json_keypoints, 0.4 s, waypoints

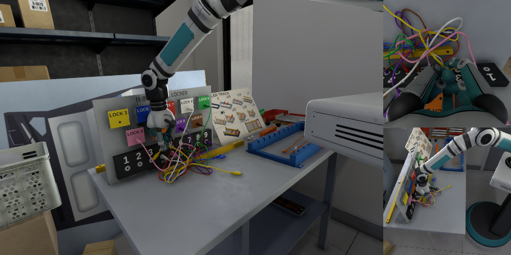R 569 438 124, 7 -5 -100, 61 79 1, 25, tips 0 16 123, 6 0 143, -15 -21 75, 12 -15 97, -5 0 143. Base. Camera -130 504 386, 94 -23 -27, -26 -96 -7
{"arm": {"points": [560.7, 443.8, 243.9, 555.7, 420.4, 124.2, 583.0, 455.7, 124.5], "thumb": [0.0, 16.3, 122.5], "index": [6.1, -0.2, 143.2], "middle": [-14.9, -20.7, 74.7], "ring": [12.2, -14.7, 97.2], "little": [-4.9, 0.1, 142.9]}, "base": [0.0, 0.0, 0.000]}

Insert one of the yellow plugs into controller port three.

{"arm": {"points": [559.3, 445.8, 249.0, 551.8, 418.4, 129.6, 583.1, 459.6, 129.4], "thumb": [0.0, 27.6, 104.0], "index": [-2.5, 0.5, 138.1], "middle": [-13.1, -18.9, 90.1], "ring": [12.0, -16.9, 92.8], "little": [2.8, 0.9, 138.7]}, "base": [0.2, 0.0, -0.001]}
